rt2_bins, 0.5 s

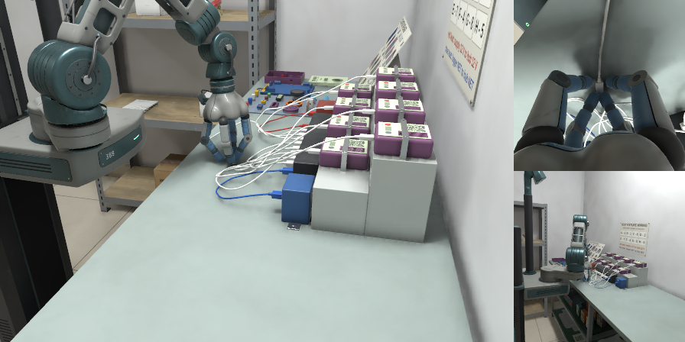R 389 176 824, 12 -8 -99, 97 20 10, 21, tips 0 -28 158, 29 0 158, 0 11 157, -12 0 158. Base. Camera 743 -795 1276, -26 86 -44, 96 28 -1

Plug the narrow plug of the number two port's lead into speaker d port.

0 128 129 128 131 132 127 221 128 128 128 128 128 128 128 128 128 128 128 128 128 128 128
